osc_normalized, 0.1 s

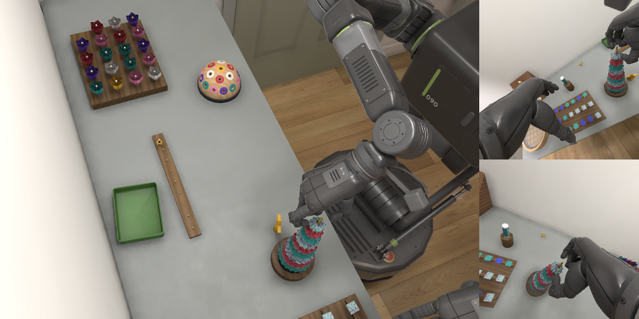R 572 61 240, 8 19 -98, 93 -37 1, 24, tips 16 20 106, 16 74 108, 6 44 74, -10 41 63, -22 40 57. L 534 277 293, -2 -8 -100, -98 20 0, 96, tips 15 12 123, 21 -106 124, 4 -106 125, -13 -107 122, -28 -104 102. Camera 901 168 978, -34 -34 -88, -82 56 9

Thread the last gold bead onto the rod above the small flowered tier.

[-0.030, -0.086, 0.032, 0.000, 0.000, 0.000, 0.74, 0.000, 0.000, 0.000, 0.000, 0.000, 0.000, 0.000, 0.000, 0.000, 0.000, 0.000, 0.000, 0.000, 0.000, 0.000, 0.000, 0.000, 0.000, 0.000, 0.000, 0.000, -1.00, 0.000, 0.000, 0.000, 0.000, 0.000, 0.000, 0.000, 0.000, 0.000, 0.000, 0.000, 0.000, 0.000, 0.000, 0.000]
